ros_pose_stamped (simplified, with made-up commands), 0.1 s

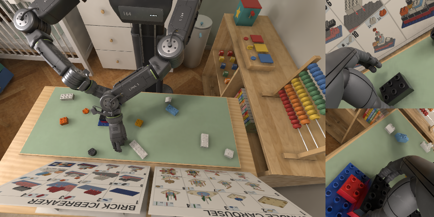R 387 -143 57, -1 0 -100, -2 100 0, 57, tips 12 4 105, 19 74 105, 5 74 105, -8 36 47, -18 35 43. L 595 -60 50, 0 -1 -100, -97 -24 0, 76, tips 12 5 104, 20 -83 105, 6 -84 106, -9 -34 55, -18 -33 50. Base. Camera 803 132 700, -51 0 -86, -5 100 3
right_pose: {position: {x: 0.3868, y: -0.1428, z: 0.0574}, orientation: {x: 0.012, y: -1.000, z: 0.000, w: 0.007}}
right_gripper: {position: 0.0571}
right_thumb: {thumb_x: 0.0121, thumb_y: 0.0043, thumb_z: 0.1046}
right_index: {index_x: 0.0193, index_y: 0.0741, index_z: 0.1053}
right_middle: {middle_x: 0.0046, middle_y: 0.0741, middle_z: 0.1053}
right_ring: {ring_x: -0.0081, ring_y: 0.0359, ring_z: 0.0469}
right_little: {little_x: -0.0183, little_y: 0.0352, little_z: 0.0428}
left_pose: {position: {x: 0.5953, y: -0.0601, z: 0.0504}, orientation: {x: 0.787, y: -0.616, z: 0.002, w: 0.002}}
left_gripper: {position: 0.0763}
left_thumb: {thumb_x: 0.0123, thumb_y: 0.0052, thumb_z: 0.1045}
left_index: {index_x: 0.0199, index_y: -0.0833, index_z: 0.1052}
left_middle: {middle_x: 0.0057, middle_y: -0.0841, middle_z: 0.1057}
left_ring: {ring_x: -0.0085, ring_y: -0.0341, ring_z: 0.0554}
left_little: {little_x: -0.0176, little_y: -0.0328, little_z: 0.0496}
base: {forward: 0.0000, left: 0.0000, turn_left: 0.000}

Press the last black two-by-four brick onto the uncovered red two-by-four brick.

right_pose: {position: {x: 0.3860, y: -0.1434, z: 0.0554}, orientation: {x: 0.012, y: -1.000, z: -0.001, w: 0.007}}
right_gripper: {position: 0.0426}
right_thumb: {thumb_x: 0.0149, thumb_y: 0.0485, thumb_z: 0.0926}
right_index: {index_x: 0.0179, index_y: 0.0503, index_z: 0.1023}
right_middle: {middle_x: 0.0044, middle_y: 0.0514, middle_z: 0.1002}
right_ring: {ring_x: -0.0082, ring_y: 0.0355, ring_z: 0.0472}
right_little: {little_x: -0.0181, little_y: 0.0352, little_z: 0.0428}
left_pose: {position: {x: 0.5950, y: -0.0592, z: 0.0503}, orientation: {x: 0.788, y: -0.616, z: 0.002, w: 0.002}}
left_gripper: {position: 0.0768}
left_thumb: {thumb_x: 0.0123, thumb_y: 0.0051, thumb_z: 0.1045}
left_index: {index_x: 0.0199, index_y: -0.0840, index_z: 0.1051}
left_middle: {middle_x: 0.0057, middle_y: -0.0849, middle_z: 0.1053}
left_little: {little_x: -0.0173, little_y: -0.0329, little_z: 0.0497}
base: {forward: 0.0001, left: 0.0000, turn_left: 0.000}
